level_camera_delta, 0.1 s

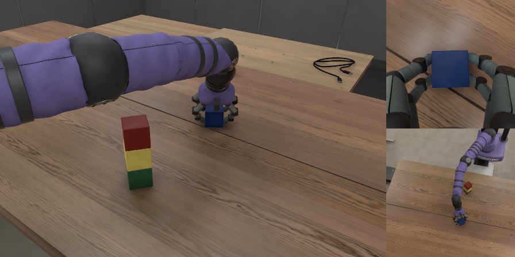R 65 447 813, 1 85 52, 100 0 -3, 47, tips 18 -32 147, 18 31 147, -18 32 147, -18 -32 147. Camera 480, 1 52 85, 100 -1 0

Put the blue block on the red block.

R498492499500500500483t500518494i500473491m500473491r500527492
